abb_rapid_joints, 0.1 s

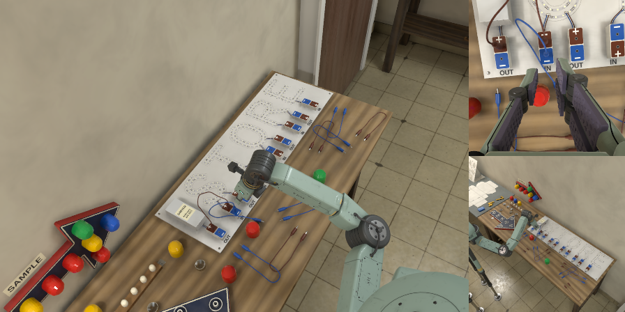R joints 81 91 -61 95 -92 99 20, 710 -304 957, 35 -2 -94, -10 -99 -1, 22. Torso joints 567. Base. Camera 240 278 2102, 40 -48 -78, -83 -55 -8
MoveAbsJ [81.0,91.3,-60.8,95.5,-92.4,99.4,19.5], vmax, fine, tool0;
g_MoveTo 21.8;
Set_torso [566.7];
Set_base [0.0,0.0,0.0];

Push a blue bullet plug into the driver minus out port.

MoveAbsJ [81.5,90.5,-61.3,96.4,-92.9,98.9,19.8], vmax, fine, tool0;
g_MoveTo 24.8;
